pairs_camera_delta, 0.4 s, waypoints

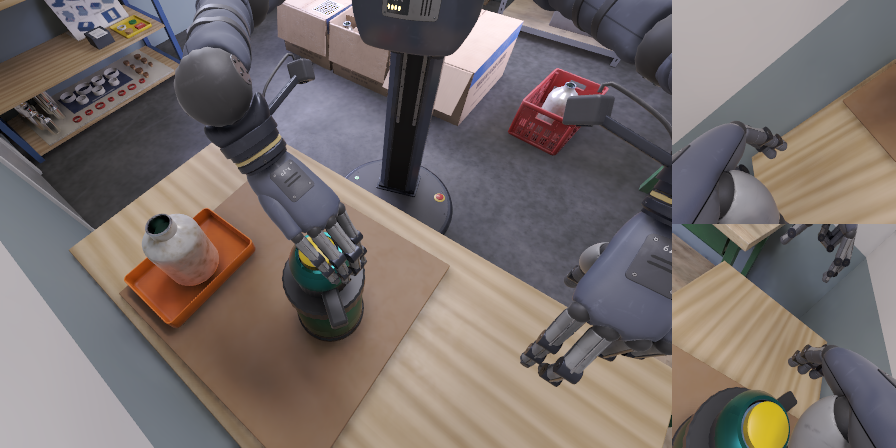R -21 16 460, 6 54 84, 75 53 -39, 96, tips 15 -21 119, 21 114 120, 4 114 121, -12 115 117, -28 112 97. L 231 99 346, 6 54 84, 60 -69 40, 94, tips 15 8 124, 24 -101 125, 6 -101 125, -10 -40 66, -21 -39 60. Base. Camera 701, -6 -54 -84

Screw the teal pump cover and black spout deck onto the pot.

R: position x=+0 y=+13 z=+21 rotation rx=+0.0 ry=+0.0 rz=+0.1 thumb thumb_x=+0 thumb_y=+0 thumb_z=+0 index index_x=+0 index_y=+0 index_z=-1 middle middle_x=+0 middle_y=+0 middle_z=+0 little little_x=+0 little_y=+0 little_z=+0 | L: position x=+0 y=+0 z=+0 rotation rx=+0.0 ry=+0.0 rz=+0.1 grip=+1 thumb thumb_x=+0 thumb_y=+0 thumb_z=+0 index index_x=+0 index_y=+0 index_z=+0 middle middle_x=+0 middle_y=+0 middle_z=+0 ring ring_x=+0 ring_y=+0 ring_z=+0 little little_x=+0 little_y=+0 little_z=+0 | base forward=+0 left=+0 turn_left=+0.0
